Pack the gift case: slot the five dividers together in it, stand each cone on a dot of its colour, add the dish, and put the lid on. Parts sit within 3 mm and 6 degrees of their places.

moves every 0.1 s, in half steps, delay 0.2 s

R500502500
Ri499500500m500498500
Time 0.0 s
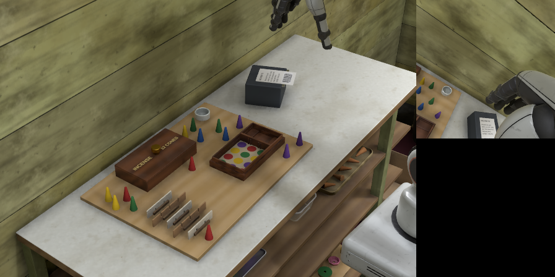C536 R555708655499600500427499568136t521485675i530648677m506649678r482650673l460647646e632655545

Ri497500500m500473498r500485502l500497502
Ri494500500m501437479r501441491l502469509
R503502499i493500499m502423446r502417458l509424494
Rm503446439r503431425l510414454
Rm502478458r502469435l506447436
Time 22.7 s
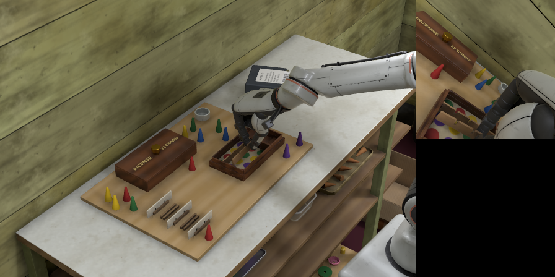C536 R523774626498599514426489567000t521557677i523577678m509563591r486560582l469558574e637682551

R501504498499498502500
R502506501496502502500
R501508503492504505500
R501510503492502505500
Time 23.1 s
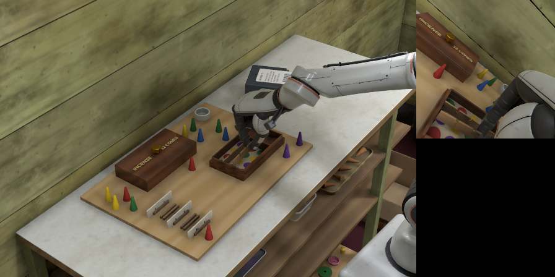C536 R523774626497599513426489567000t521557677i523577678m509563591r486560582l469558574e638682550

R501508503494502506500
R502506504494502506500
R502506504495500504500
R501506503496498502500
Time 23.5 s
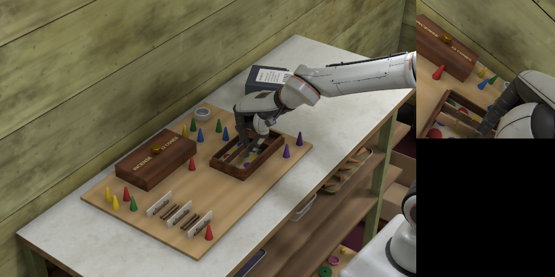C536 R523776626493599508427490568000t521557677i523577678m509563591r486560582l469558574e637682550

R501504503499496502500
R502502501
R503504499500500500500
R501504498500502500500
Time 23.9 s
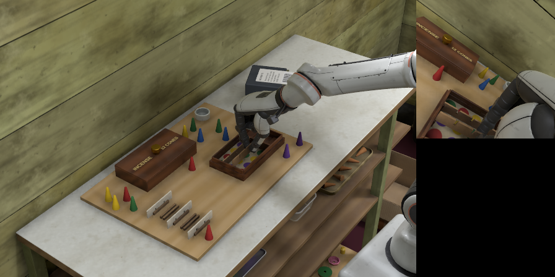C536 R523776626492599507426490567000t521557677i523577678m509563591r486560582l469558574e636682550

hold
hold
hold
hold
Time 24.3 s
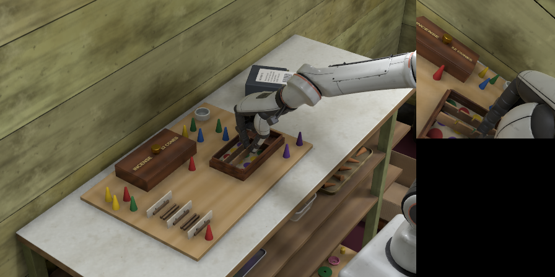C536 R523776626493599507427490567000t521557677i523577678m509563591r486560582l469558574e636682550

hold
hold
R501502498
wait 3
R502510501
R502516501
R502518501499500502500
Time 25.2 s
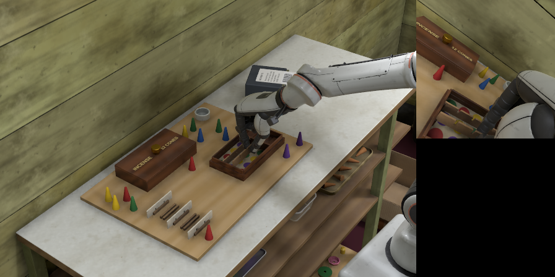C536 R523777626493599507427490567000t521557677i523577678m509563591r486560582l469558574e636682550

R500516500
hold
hold
R502502501
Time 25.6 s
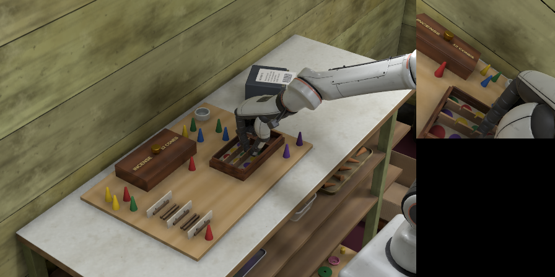C536 R523780626492599506427490567000t521557677i523577678m509563591r486560582l469558574e635682551

hold
Rt501504499i501496499
R501504498t500501500i500498500
Rt500499500i500501500
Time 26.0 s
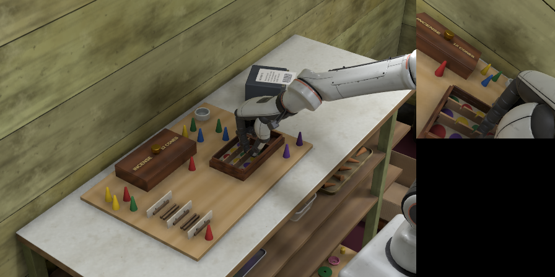C536 R523780626492599506427490567000t521556677i524577678m509563591r486560582l469558574e635682551

Rt500499500
Rt500498500i500502500
Rt500498500i499503500
Rt500496500i499505500m500500502r500499502l500499502
